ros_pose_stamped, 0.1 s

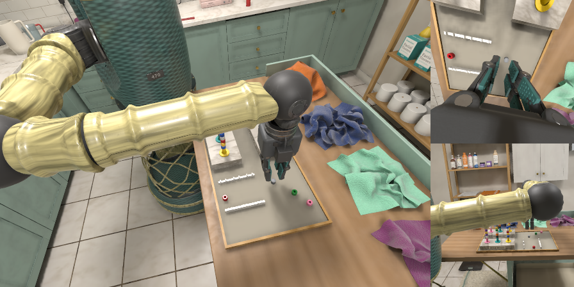R 689 161 909, -1 0 -100, 35 94 -1, 21. Camera 933 -65 1383, -63 21 -75, 43 90 -11
pose: {position: {x: 0.6891, y: 0.1605, z: 0.9095}, orientation: {x: -0.179, y: -0.984, z: 0.002, w: 0.002}}
gripper: {position: 0.0214}

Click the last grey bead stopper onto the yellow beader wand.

pose: {position: {x: 0.6997, y: 0.1666, z: 0.8842}, orientation: {x: -0.179, y: -0.984, z: -0.001, w: -0.002}}
